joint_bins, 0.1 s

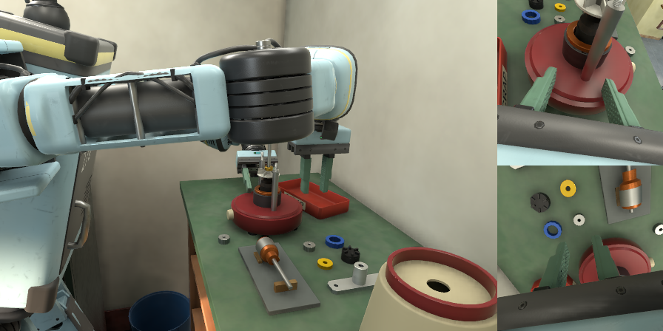R joints 113 24 -95 83 -82 89 -30, 528 -116 149, 0 0 -100, -100 3 0, 31. L joints 74 45 -72 88 -50 57 -76, 488 105 66, -8 -89 -45, -100 9 0, 60. Torso joints 489. Base. Camera 221 -726 399, 25 92 -30, 97 -25 3

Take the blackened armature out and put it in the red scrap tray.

131 119 131 126 131 131 136 71 128 128 128 128 128 128 128 139 128 128 128 128
